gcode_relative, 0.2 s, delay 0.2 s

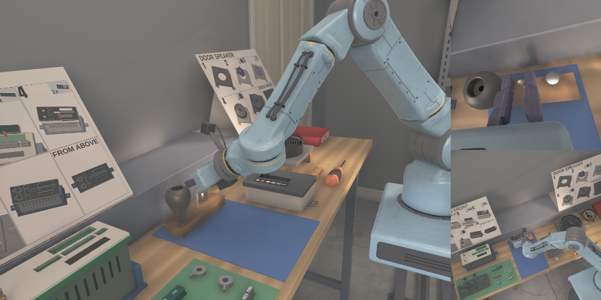R 535 409 95, 87 3 -49, 2 -100 -2, 16. Base. Camera 119 919 379, 52 -80 -31, -85 -52 -7

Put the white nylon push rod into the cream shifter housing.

G91 G1 X0.0 Y0.0 Z0.0 A0.0 B0.0 C0.0 S0.2
